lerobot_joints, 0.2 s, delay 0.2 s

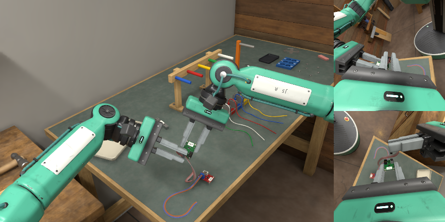R joints 99 -17 -78 57 -65 81 -102, 497 325 186, -29 43 -86, 11 90 41, 29. L joints -25 97 30 108 161 -78 42, 443 348 197, -11 -90 -43, -51 42 -75, 11. Torso joints 487. Camera -129 313 698, 84 9 -54, 7 -100 -7
{"right_j1.pos": 98.6, "right_j2.pos": -17.4, "right_j3.pos": -78.0, "right_j4.pos": 56.7, "right_j5.pos": -65.4, "right_j6.pos": 81.3, "right_j7.pos": -101.8, "right_grip.pos": 26, "left_j1.pos": -25.4, "left_j2.pos": 96.9, "left_j3.pos": 29.9, "left_j4.pos": 107.7, "left_j5.pos": 160.8, "left_j6.pos": -78.3, "left_j7.pos": 41.7, "left_grip.pos": 10, "t1.pos": 487.3}

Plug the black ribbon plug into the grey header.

{"right_j1.pos": 98.4, "right_j2.pos": -17.5, "right_j3.pos": -77.8, "right_j4.pos": 56.3, "right_j5.pos": -64.9, "right_j6.pos": 82.0, "right_j7.pos": -101.9, "right_grip.pos": 0, "left_j1.pos": -26.3, "left_j2.pos": 97.3, "left_j3.pos": 30.0, "left_j4.pos": 107.3, "left_j5.pos": 161.2, "left_j6.pos": -78.3, "left_j7.pos": 37.9, "left_grip.pos": 0, "t1.pos": 487.3}
